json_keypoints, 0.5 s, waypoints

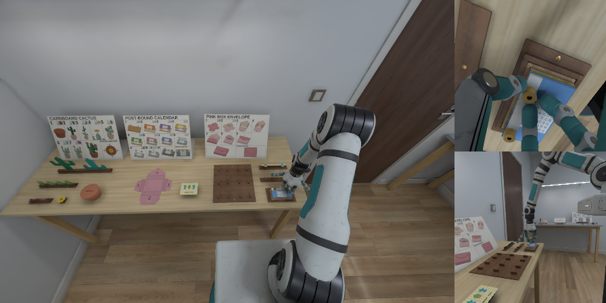R 511 -180 47, 0 0 -100, -85 53 0, 21, tips 0 -19 146, 113 -37 129, 11 15 147, -11 15 147, -106 -34 136. Base. Camera 21 184 936, 66 -2 -75, -3 -100 0
{"arm": {"points": [511.0, -179.5, 166.9, 528.5, -190.5, 46.9, 493.4, -168.6, 46.9], "thumb": [0.0, -19.1, 146.4], "index": [112.6, -36.8, 129.3], "middle": [10.7, 15.0, 146.8], "ring": [-11.3, 14.7, 146.9], "little": [-105.7, -34.0, 135.6]}, "base": [0.0, 0.0, 0.000]}

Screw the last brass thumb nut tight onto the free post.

{"arm": {"points": [510.9, -179.4, 166.4, 518.1, -186.1, 46.4, 503.2, -172.7, 46.4], "thumb": [0.0, -14.6, 146.6], "index": [112.0, -36.4, 130.0], "middle": [6.4, 8.0, 146.5], "ring": [-5.4, 7.7, 146.7], "little": [-112.7, -37.0, 128.5]}, "base": [0.0, -0.1, 0.000]}
